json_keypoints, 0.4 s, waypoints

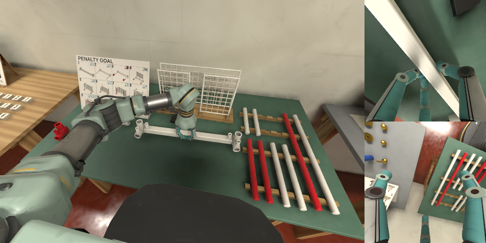R 487 -644 354, 0 0 -100, 21 98 0, 142, tips 0 -82 147, 71 41 147, -71 41 147. L 539 86 43, 0 0 -100, 100 -2 0, 18, tips 0 32 147, 1 -7 145, -10 -8 141. Base. Head 12 47. Camera 106 14 612, 67 14 -73, 20 -98 0
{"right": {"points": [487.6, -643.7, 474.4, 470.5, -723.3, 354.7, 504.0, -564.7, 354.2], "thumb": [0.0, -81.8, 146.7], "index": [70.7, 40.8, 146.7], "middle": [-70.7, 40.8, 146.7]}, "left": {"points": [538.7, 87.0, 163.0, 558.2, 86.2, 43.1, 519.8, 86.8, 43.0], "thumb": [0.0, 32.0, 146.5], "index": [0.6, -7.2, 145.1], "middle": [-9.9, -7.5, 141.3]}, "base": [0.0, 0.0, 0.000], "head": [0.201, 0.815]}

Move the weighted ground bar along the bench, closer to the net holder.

{"right": {"points": [487.2, -643.5, 475.0, 470.2, -723.1, 355.3, 503.7, -564.6, 354.7], "middle": [-70.7, 40.8, 146.8]}, "left": {"points": [532.6, 91.7, 145.4, 547.0, 89.6, 25.7, 523.7, 91.0, 25.1], "thumb": [-1.0, 0.0, 130.6], "index": [-11.4, 22.9, 125.1], "middle": [8.1, 4.5, 127.7]}, "base": [0.0, -0.1, 0.000]}
